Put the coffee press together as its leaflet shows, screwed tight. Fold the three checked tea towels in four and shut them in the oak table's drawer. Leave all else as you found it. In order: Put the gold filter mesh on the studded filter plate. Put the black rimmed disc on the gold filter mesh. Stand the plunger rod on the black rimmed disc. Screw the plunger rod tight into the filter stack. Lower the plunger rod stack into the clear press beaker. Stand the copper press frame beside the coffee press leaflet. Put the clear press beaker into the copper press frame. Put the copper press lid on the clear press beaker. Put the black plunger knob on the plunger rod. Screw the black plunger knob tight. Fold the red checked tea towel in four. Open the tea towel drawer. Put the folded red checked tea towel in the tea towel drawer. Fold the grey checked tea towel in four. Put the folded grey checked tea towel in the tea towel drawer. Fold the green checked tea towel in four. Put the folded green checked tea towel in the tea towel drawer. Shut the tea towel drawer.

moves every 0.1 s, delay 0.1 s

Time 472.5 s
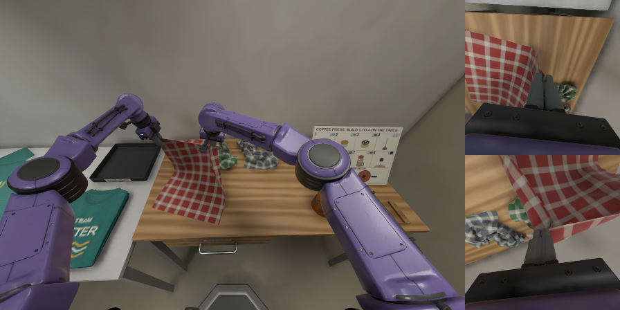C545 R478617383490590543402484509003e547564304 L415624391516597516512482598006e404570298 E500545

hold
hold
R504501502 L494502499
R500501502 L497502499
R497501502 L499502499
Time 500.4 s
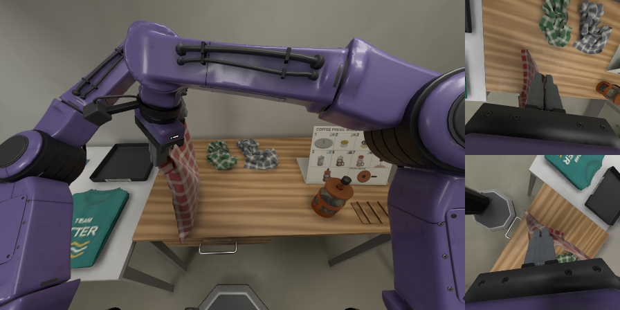C545 R457570312467595499431477568003e554525283 L457576374514598513599485503006e413554298 E500545

R525510495500500492500e513497498 L527510497503500503500
R524510497500500493500 L526510497502500503500
R522509497500500494500 L523510498502500503500
R518507499500500495500 L519508499502500502500
R512505498 L513506499
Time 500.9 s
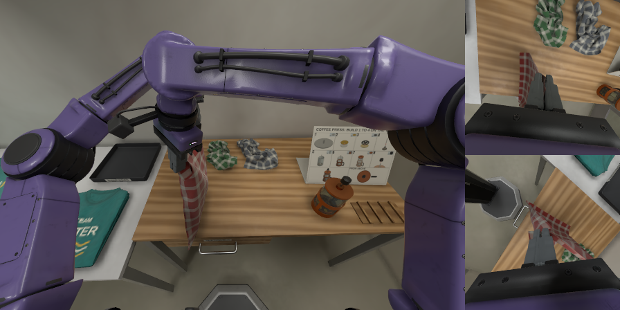C545 R468574310477597500429484568003e559523282 L469580372510598516599490503006e417554300 E500545

R506503499500500498500
L502502499
hold
hold
L500501500500500501500
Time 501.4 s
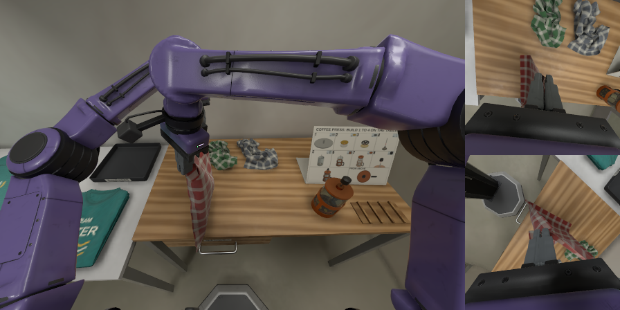C545 R471575310480598500428486568003e561522282 L472581372509598518600491503006e418554300 E500545

hold
hold
hold
hold
hold
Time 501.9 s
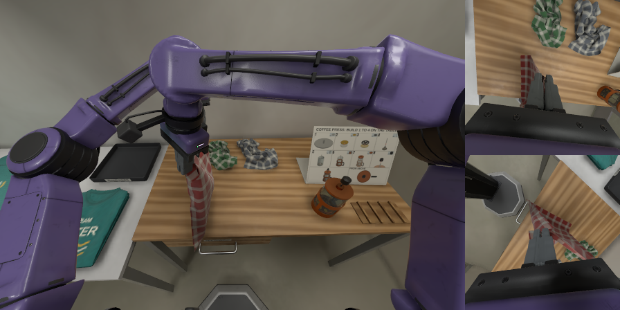C545 R471575310480598500428486568003e561522282 L472581372508598518600491503006e418554300 E500545

hold
hold
hold
R503504498 L504504499
R507507498500500499500 L508508499501499499500e500507502
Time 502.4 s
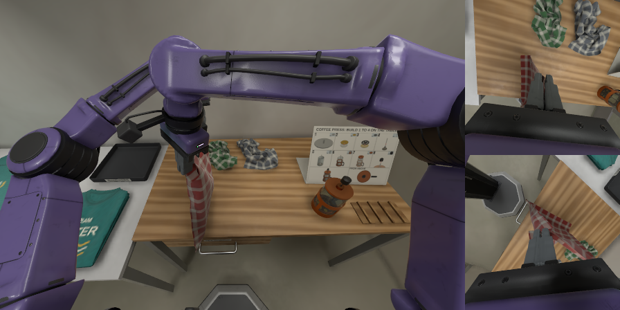C545 R471575310480598500428486568003e561522281 L472581372508598518600491503006e418554300 E500545

R513513497500500498500 L515514498
R518517497499500496500 L520519497502499498500
R521520496499500496500 L524523496503500499500
R523522495499500496500e515502502 L526525496503500498500
R524523495500500496500e517503502 L526525496503500498500
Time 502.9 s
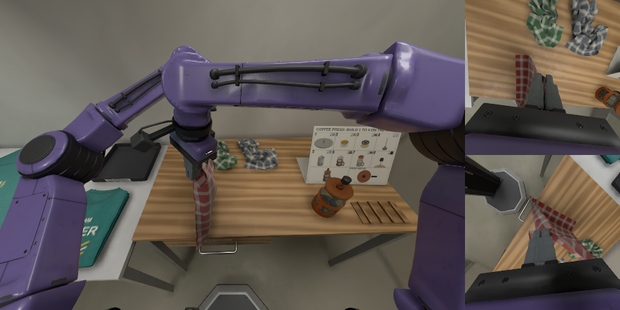C545 R476580309484599499428488568003e564522281 L478586371509598520599490503006e418557301 E500545

R524524496500500496500 L526524497503499498500
R524524497500500496500 L525525498503499498500
R524523498499500496500 L525524498503499497500
R525523498500500496500 L525524498503500497500e508515506
R525523499500499496500 L525524499502500497500
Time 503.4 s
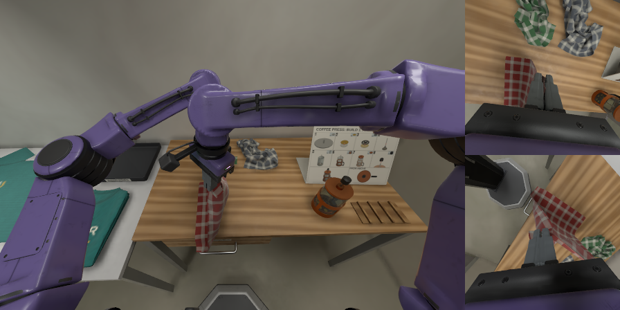C545 R486590307489599500428492569003e571523282 L489597370512596524599487504006e421561303 E500545

R524524499500499496500e515506502 L524524500502500497500
R523523500e514506503 L522522500503500498500
R519519500500500497500e511505502 L518519500503500498500
R514513500e508503501 L513513500
R508507499 L507508500
